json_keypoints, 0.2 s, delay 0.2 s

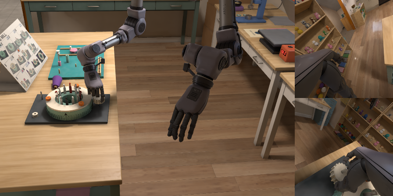R 395 -182 73, 1 1 -100, 42 91 1, 34, tips 16 11 125, 23 76 125, 5 44 63, -12 43 56, -28 40 51. L 592 424 327, 0 0 -100, -100 0 0, 96, tips 15 12 123, 26 -105 124, 5 -106 125, -16 -106 122, -40 -102 103. Base. Camera 1295 816 947, -66 -51 -55, -62 78 3
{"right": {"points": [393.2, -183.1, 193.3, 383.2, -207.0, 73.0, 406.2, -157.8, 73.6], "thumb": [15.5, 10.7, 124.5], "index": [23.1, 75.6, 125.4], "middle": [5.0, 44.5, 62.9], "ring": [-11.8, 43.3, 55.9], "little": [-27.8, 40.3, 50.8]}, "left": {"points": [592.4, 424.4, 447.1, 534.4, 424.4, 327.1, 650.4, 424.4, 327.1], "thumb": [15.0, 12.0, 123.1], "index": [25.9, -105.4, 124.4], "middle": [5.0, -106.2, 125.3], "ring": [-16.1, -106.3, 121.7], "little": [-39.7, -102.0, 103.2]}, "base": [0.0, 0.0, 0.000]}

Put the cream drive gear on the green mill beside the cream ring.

{"right": {"points": [392.2, -183.0, 161.2, 385.6, -200.3, 41.1, 402.3, -164.7, 41.5], "thumb": [18.2, 29.8, 122.5], "index": [22.1, 58.0, 121.6], "middle": [5.0, 44.6, 62.9], "ring": [-11.7, 43.4, 56.0], "little": [-27.4, 39.6, 51.4]}, "left": {"thumb": [15.0, 11.9, 123.1]}}
